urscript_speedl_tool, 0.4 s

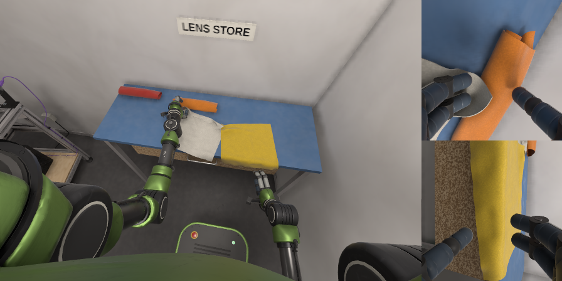R 209 773 269, -13 37 92, -5 -93 37, 41, tips 0 -29 146, 12 28 147, -12 29 147. L -155 751 670, 13 64 75, -23 -72 66, 43, tips 0 31 146, 12 -29 147, -12 -30 147. Base. Camera 1630, 0 86 51, 100 0 0

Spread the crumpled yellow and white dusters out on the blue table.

speedl(in_tool([0.000, 0.000, 0.000, 0.00, 0.00, 0.00]), a=5) # right
rq_move(173) # right
set_thumb([0.000, 0.000, 0.000]) # right
set_index([0.000, 0.000, 0.000]) # right
set_middle([0.000, 0.000, 0.000]) # right
speedl(in_tool([-0.051, -0.015, 0.003, 0.01, 0.02, 0.05]), a=5) # left
rq_move(166) # left
set_thumb([0.000, 0.000, 0.000]) # left
set_index([0.000, 0.000, 0.000]) # left
set_middle([0.000, 0.000, 0.000]) # left
set_base([0.000, 0.000, 0.000])
